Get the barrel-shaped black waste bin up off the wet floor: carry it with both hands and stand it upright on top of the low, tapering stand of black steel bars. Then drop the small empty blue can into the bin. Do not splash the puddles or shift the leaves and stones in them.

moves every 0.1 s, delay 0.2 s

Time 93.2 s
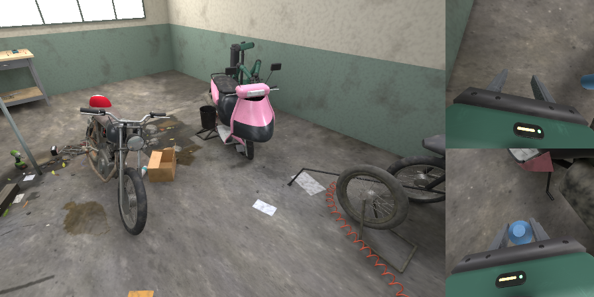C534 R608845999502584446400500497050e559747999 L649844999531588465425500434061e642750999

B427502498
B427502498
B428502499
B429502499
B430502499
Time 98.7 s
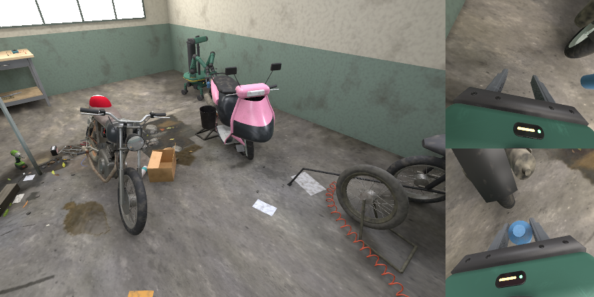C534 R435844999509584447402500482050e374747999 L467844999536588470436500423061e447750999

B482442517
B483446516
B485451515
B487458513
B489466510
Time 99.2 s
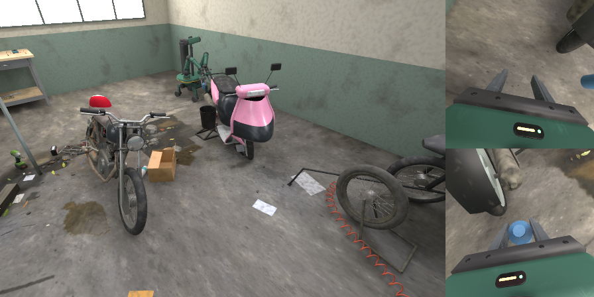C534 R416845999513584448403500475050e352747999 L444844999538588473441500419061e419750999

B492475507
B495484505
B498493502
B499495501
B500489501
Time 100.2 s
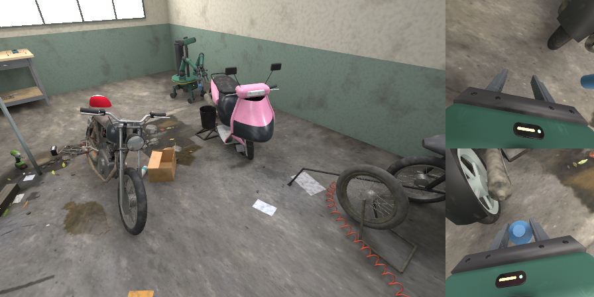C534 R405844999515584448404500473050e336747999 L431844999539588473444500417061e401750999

B500443504
B500439504
B499435504
B499433504
B500433504
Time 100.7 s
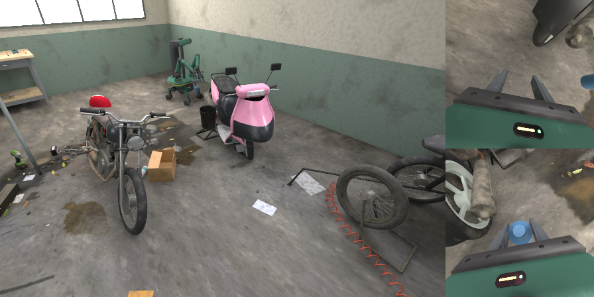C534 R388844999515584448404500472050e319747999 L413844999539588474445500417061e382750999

B500434504
B500435505
B500438504
B500443503
B500449503
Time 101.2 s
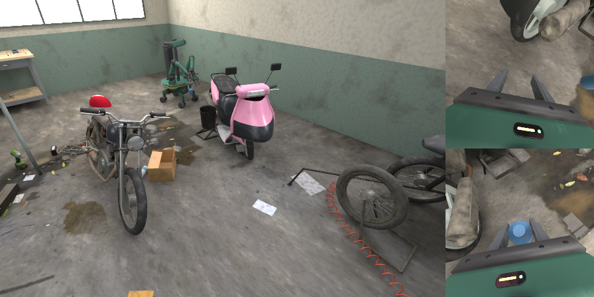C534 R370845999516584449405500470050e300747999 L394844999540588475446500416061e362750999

B500455503
B500462503
B500471502
B500480501
B500488501
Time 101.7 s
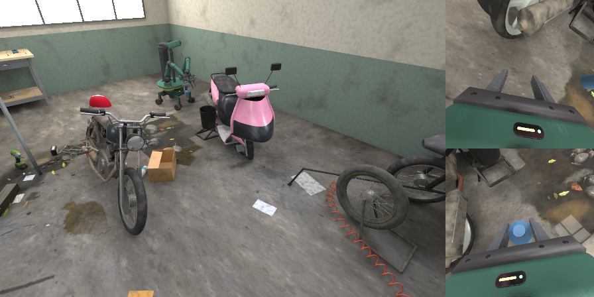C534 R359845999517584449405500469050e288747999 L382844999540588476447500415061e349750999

hold
hold
hold
hold
hold
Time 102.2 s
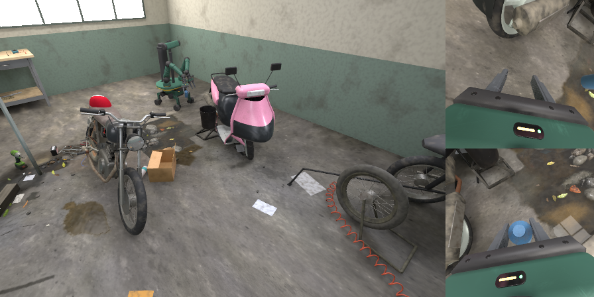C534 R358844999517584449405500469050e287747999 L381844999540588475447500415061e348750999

B501499500
B506497500
B514493501
R500499500 B522488501
B530484501
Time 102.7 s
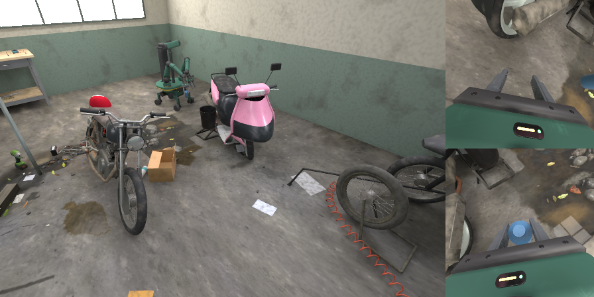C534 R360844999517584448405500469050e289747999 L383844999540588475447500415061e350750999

B537480502
B543477502
B548474502
B552472502
B556470502
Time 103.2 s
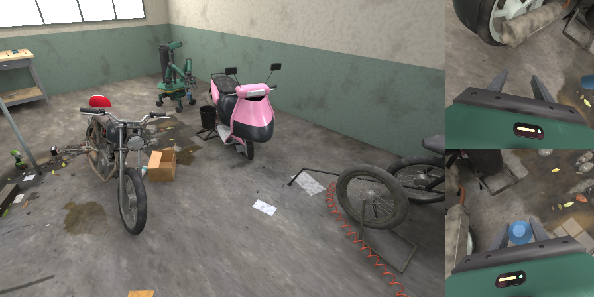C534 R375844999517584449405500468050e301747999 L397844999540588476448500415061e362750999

B558469502
B559468503
B559469503
B558469502
B555470502
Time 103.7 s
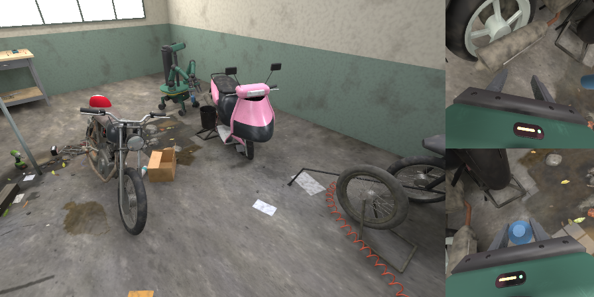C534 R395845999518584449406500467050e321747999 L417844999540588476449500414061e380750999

B551472503
B547475502
B542478502
B535481502
B528484501
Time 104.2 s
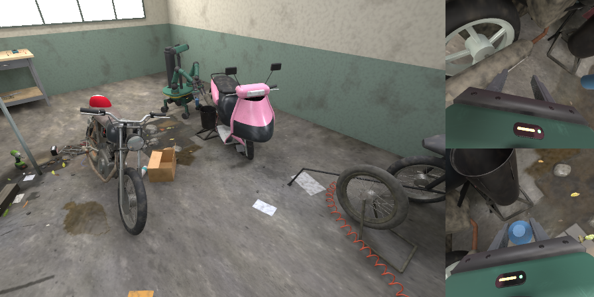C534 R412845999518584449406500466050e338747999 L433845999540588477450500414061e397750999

B521488501
B513493500
hold
hold
hold
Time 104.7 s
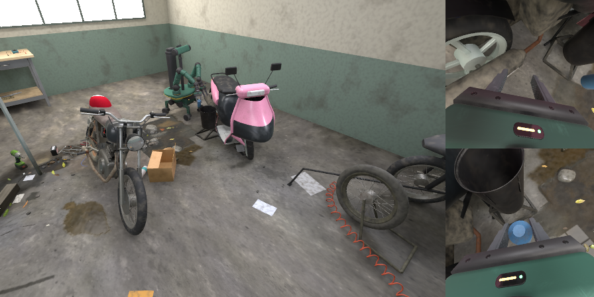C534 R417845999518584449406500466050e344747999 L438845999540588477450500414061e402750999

hold
hold
hold
hold
R506486492498498501500
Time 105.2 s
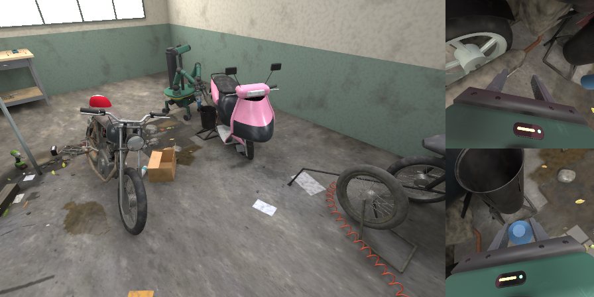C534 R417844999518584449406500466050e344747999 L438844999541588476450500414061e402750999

R512473483496497502500
R516466476495496502500
R517464472494495501500
R518464469494494501500
R519465467495494500500
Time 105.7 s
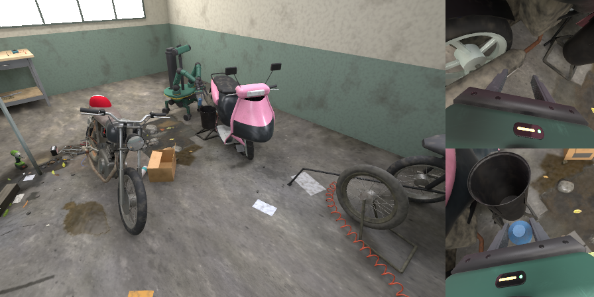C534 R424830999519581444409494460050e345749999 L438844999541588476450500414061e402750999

R521470465496493499500
R522475462496492499500
R524483460496491498500
R526491460496490497500
R526504461497490497500
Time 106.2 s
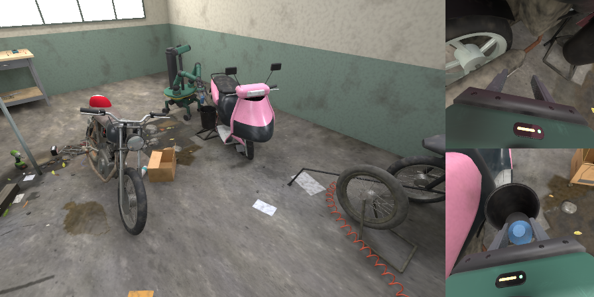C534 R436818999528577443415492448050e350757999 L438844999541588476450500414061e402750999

R527515464499490496500
R526524469499491496500
R523529474499492496500
R520530480500493496500
R517529485500494497500
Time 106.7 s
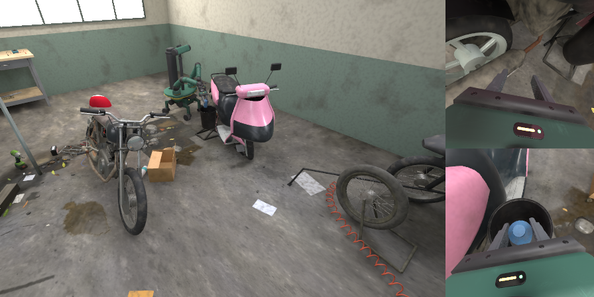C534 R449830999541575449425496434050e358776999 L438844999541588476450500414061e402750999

R515526490500495497500
R513523493500496498500
R509519494500497498500
R507515496500498499500
R504507498500499499500
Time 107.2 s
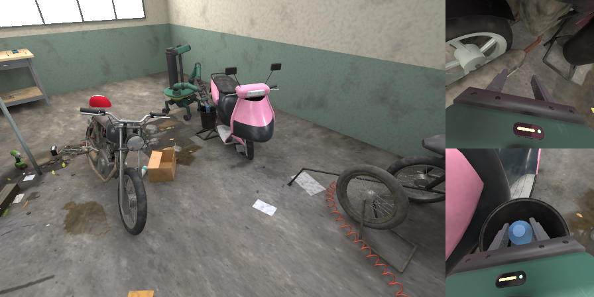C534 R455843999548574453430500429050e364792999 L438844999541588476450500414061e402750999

hold
hold
hold
hold
hold
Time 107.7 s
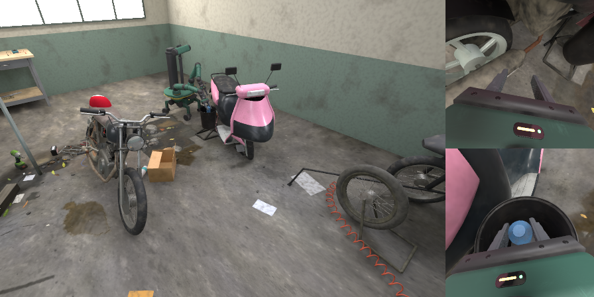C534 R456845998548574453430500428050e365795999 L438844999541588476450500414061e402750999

hold
R500498502
hold
hold
hold
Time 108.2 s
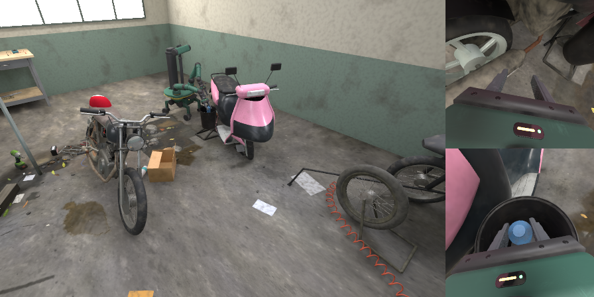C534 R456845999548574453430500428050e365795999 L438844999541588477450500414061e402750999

R500498501500500500520
hold
hold
R499497501
R496489504499501501500
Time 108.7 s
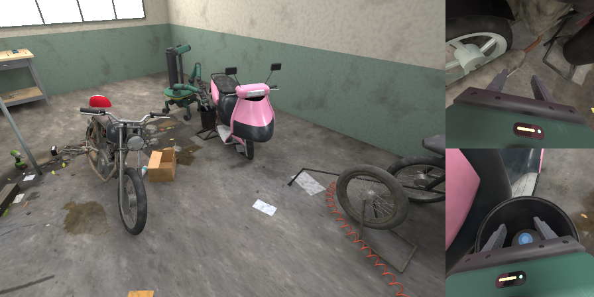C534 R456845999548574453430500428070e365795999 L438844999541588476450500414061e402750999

R490476508499502501500
R484464513499504502500
R479459517499506503500
R477459522499508503500
R475461526499509504500
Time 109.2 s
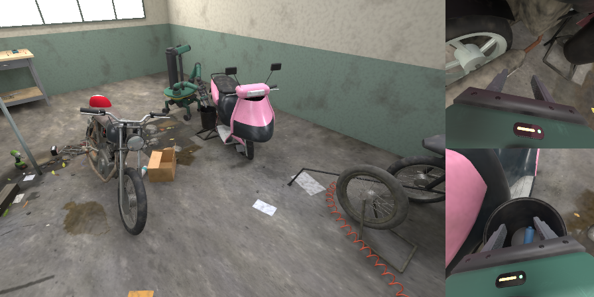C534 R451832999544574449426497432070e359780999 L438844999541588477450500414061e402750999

R474467531500509504500e488460529
R473475535501509504500
R474485536501509503500
R477495535502509503500
R483500525502507502500
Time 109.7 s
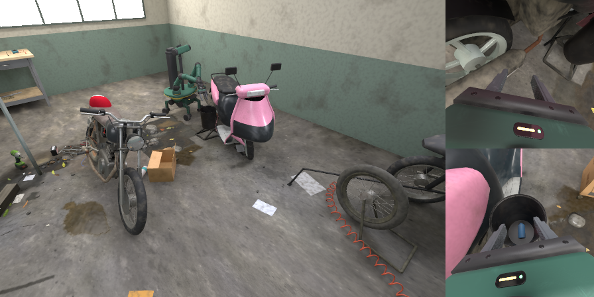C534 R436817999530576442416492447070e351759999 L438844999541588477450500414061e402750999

R493500513
hold
R500499501
hold
hold
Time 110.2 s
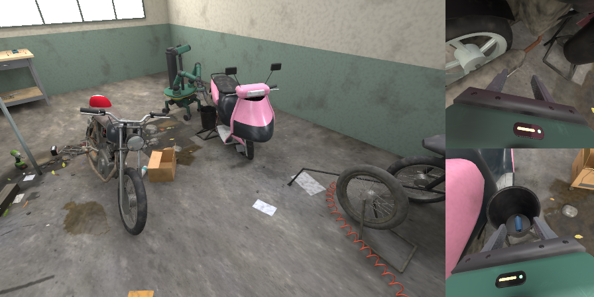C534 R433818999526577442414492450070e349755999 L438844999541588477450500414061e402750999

hold
hold
hold
hold
hold
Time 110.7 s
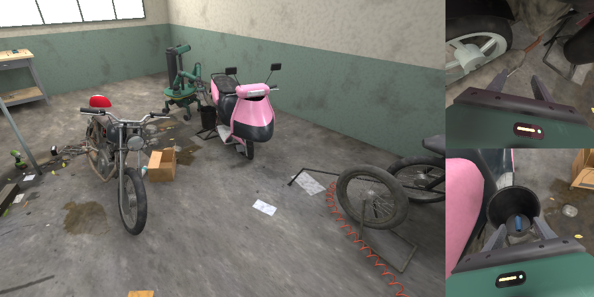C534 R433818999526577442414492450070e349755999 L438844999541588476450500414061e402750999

hold
hold
hold
hold
hold
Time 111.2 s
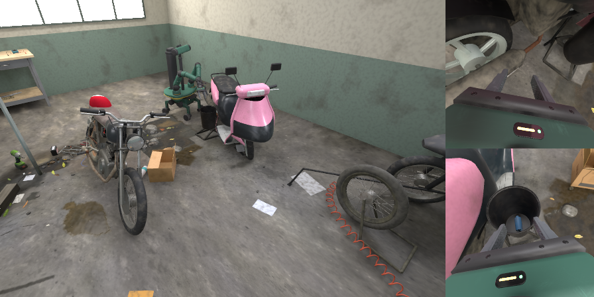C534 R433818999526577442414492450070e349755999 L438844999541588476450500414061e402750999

hold
hold
hold
hold
hold
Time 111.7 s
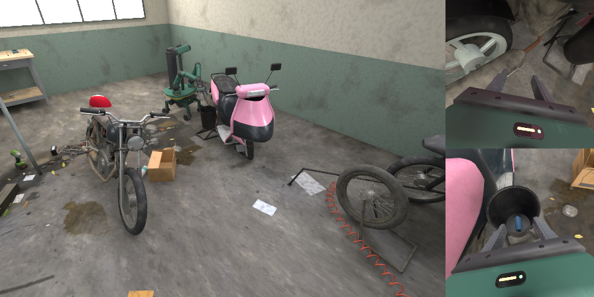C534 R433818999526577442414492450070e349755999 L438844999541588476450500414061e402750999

done
